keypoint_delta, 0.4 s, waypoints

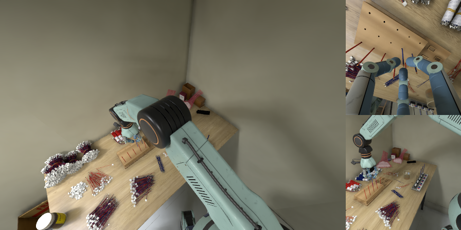R -231 673 385, 4 100 -1, 76 -2 65, 14, tips 0 -15 147, 13 7 147, -13 7 146. Base. Camera 796, 0 76 66, 100 0 0

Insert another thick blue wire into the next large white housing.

R501507500503501504496501498t500504500i496498500m504498500 B500500500
